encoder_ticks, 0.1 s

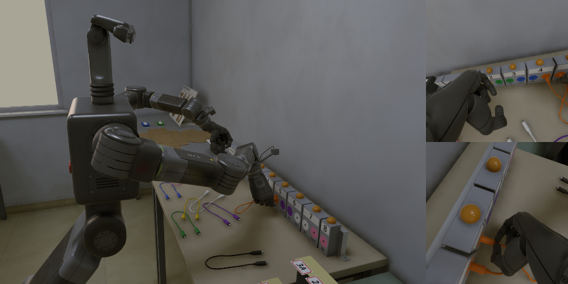R joints 69 -9 -80 48 42 -91 161, 580 51 36, 38 33 -86, -6 -93 -38, 0, tips 16 37 107, 19 53 108, 7 45 63, -10 43 56, -22 42 51. L joints 95 70 -97 123 54 -62 89, 467 260 195, 11 -30 -95, -94 -34 0, 12, tips 18 -28 107, 17 -66 107, 6 -43 74, -10 -40 66, -22 -39 60. Torso joints 312. Base. Camera -15 -982 652, 32 90 -30, 94 -33 1
2836,1951,1137,2598,2527,1016,3880,0,16,37,107,19,53,108,7,45,63,-10,43,56,-22,42,51,3126,2845,943,3451,2664,1343,3064,12,18,-28,107,17,-66,107,6,-43,74,-10,-40,66,-22,-39,60,312,0,0,2048

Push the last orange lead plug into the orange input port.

2834,1955,1138,2609,2521,1012,3888,0,18,38,105,19,54,106,7,44,68,-10,42,60,-21,40,53,3126,2844,943,3450,2665,1343,3064,12,18,-28,107,18,-66,107,6,-43,74,-10,-41,66,-22,-39,59,312,0,0,2048
